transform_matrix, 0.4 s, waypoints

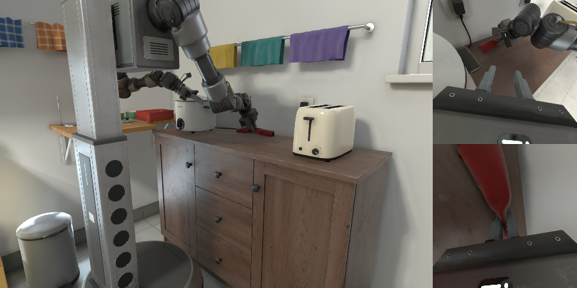R 702 -108 825, 57 -4 -82, 82 -3 57, 10. L 480 91 989, 55 -64 -54, -76 -65 0, 40. Base. Camera -480 -952 1080, 70 68 -23, 70 -72 -1
right matrix: 0.044 0.821 0.569 0.702 0.999 -0.026 -0.041 -0.108 -0.019 0.570 -0.821 0.825; gripper: 0.010
left matrix: 0.352 -0.757 0.551 0.480 -0.409 -0.654 -0.636 0.091 0.842 -0.002 -0.540 0.989; gripper: 0.040
base: 0.000 0.000 0.000

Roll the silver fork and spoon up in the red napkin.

right matrix: 0.049 0.687 0.725 0.697 0.999 -0.018 -0.050 -0.108 -0.022 0.727 -0.687 0.823; gripper: 0.005
left matrix: 0.352 -0.756 0.551 0.480 -0.409 -0.654 -0.636 0.091 0.842 -0.002 -0.540 0.989
base: 0.000 0.000 0.001
